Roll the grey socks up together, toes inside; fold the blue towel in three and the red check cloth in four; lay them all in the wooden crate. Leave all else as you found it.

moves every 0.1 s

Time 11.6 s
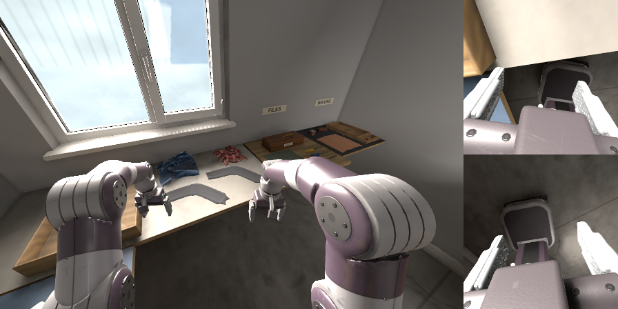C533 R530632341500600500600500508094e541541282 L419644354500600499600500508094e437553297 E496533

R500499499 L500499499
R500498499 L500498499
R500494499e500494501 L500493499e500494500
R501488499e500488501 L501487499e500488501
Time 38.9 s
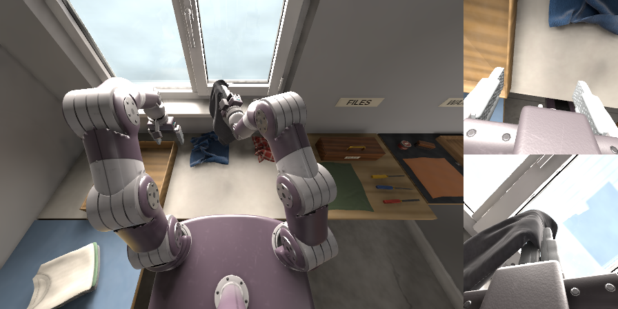C555 R487597410463480591562422507007e526557316 L428637364500600499600500501094e443547305 E500555

R500489500482490547500
R500490501481490546500
R500489501481490545500
R500488502480491545500
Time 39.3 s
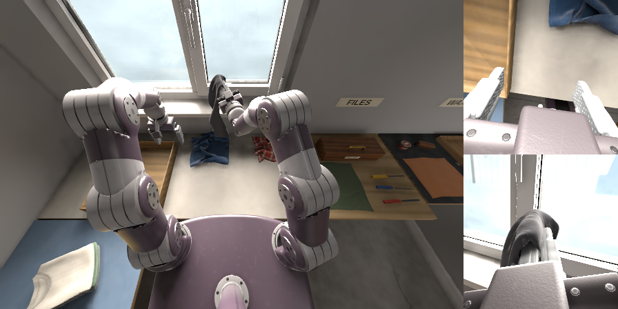C555 R486593411463481591593483534007e526554314 L428637364500600499600500501094e443547305 E500555

R500489502478492544500
R500488502477492544500 L500500498500499500500
R500488502476494543500 L496503495501496500500
R499488503475495544500 L492506492502491500500
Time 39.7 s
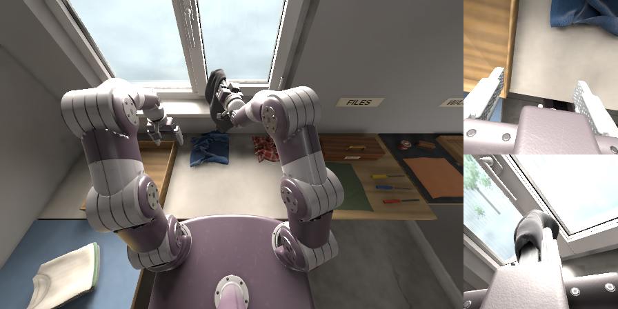C555 R486589413463491593576554536007e528550310 L427638363500600500600500505094e442547305 E500555

R499488502476496544500 L485509490505486501500
R500490502476498543500 L478512493509482502500
R500491502475499543500 L473509505515483503500
R499492501474501543500 L471501521521485506500
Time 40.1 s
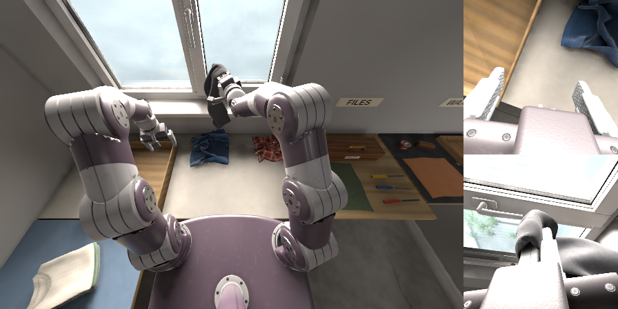C554 R485585414463502593525596508007e529547307 L417643364495599516596500529094e440546302 E500555

R500494501474503543500 L472488538527490509500
R501494501474504543500 L473475551531496511500
R501495500474506542500 L475463555533499512500
R501496500474508542500e501499497 L476455553534499513500e499498500
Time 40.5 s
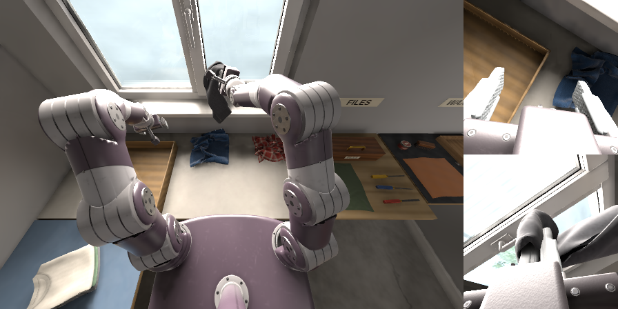C554 R485583415464517592463588470007e530544304 L405632385478580556593500536094e439546300 E500555

R501496499475509542500 L478448546534499513500e499499499
R501497499476510543500 L481443541534500514500e499501499
R501499499478512544500 L486440536533502515500e499502502
R501501499480512541500 L492444529529504515500
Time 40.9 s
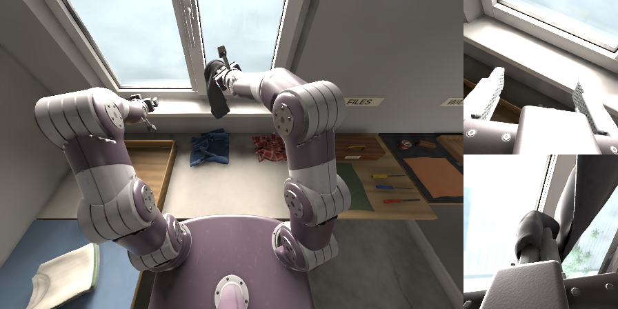C554 R485582415464526589417534456007e531543303 L397608402467540585594502535094e438545300 E500555

R501501499486509529500 L498461519519504512500
R501500499493505516500 L502479510510504508500
R501499499496503510500 L505488505505503506500
R501498499497503508500 L505491504504503505500
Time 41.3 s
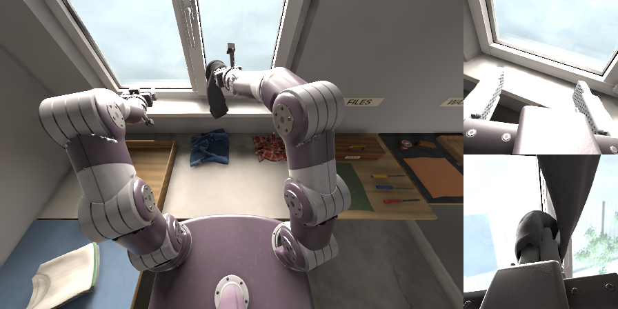C555 R485582416464528589408507461007e531543303 L398600407468524592595508531094e438546301 E500555

R501499499497503508500 L504491504504503504500
R501500498497503508500 L504491504504503504500
R501501498496502509500 L504490504504503505500
R501500498496502509500 L504490504504503505500
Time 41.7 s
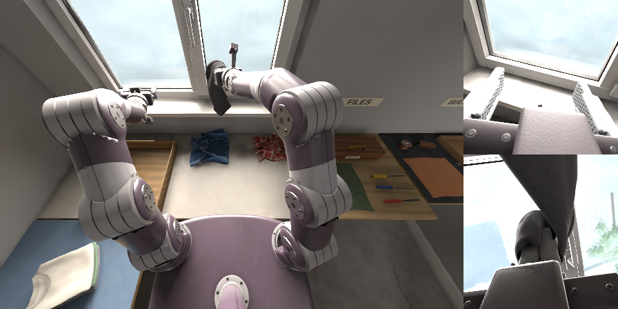C555 R484583415465529589406494466007e531544303 L399596409471517594595513527094e437547302 E500555

R502500498497502509500 L504491503504503504500
R502499498497501509500 L504491503504503504500
R502500498494503516500 L510487507506506509500
R502501498488508530500 L523480514510514518500e495503513
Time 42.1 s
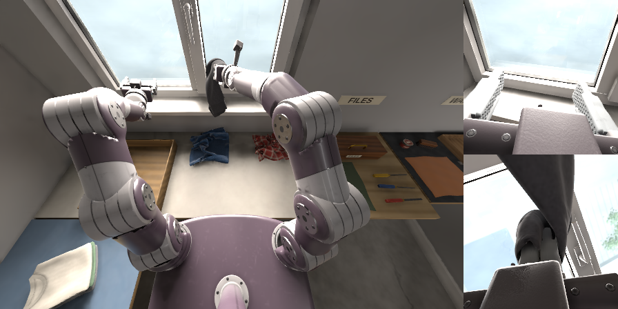C554 R485581415465530589408472473007e532547302 L402589413477506597595522521094e437547302 E500555

R502501498483513540500 L535474517513520523500e492503518
R501505499481515543500 L543479514514523524500
R500504499481515544500 L549483509516525524500
R501501498482515543500 L552488504517526522500
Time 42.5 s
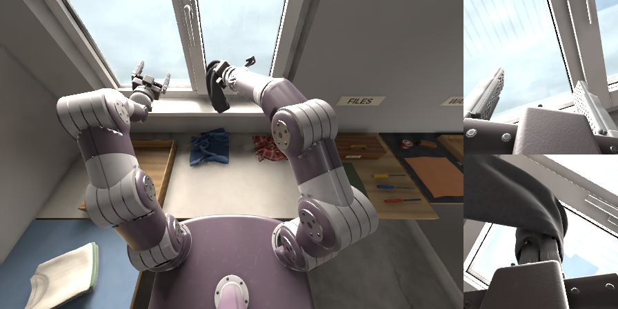C555 R485583415464532588443418506007e532551301 L421582419513483598585553497094e435551308 E500555

R501500498482516544500 L555494501518526520500
R501500498482516543500 L557502498519526517500
R501500499483517544500 L559510495521527515500
R502500499483517544500 L559517489521527513500
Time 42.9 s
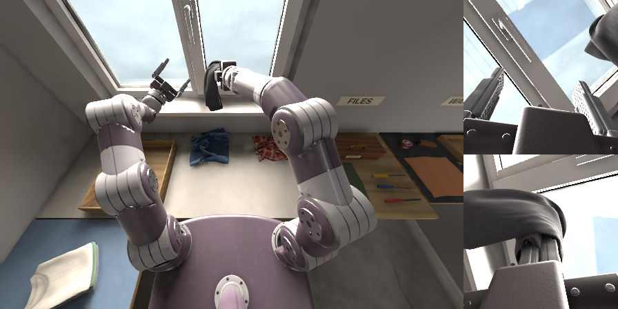C555 R485584415465533588508408537007e532550301 L445584418554467577565575487094e432562319 E500555

R501499499483516543500 L554522482520524511500
R501498498484515542500 L547522476517521508500
R501499498487513535500 L536519476513516506500
R502499498491509525500 L526514480509511504500
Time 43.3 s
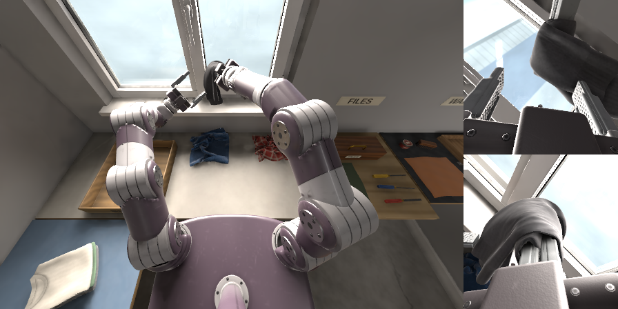C555 R485584415465533588561437548007e532551301 L462593410576460551552585488094e434574327 E500555

R501499498494505515500 L515508487505507502500
R501499498497502507500 L507503493
hold
L501499499
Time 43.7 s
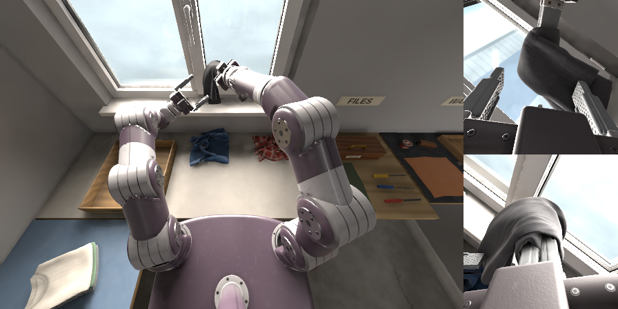C555 R485583415464533587568446549007e532550301 L465594408578460547551585489094e434576328 E500555

hold
hold
hold
R501500497
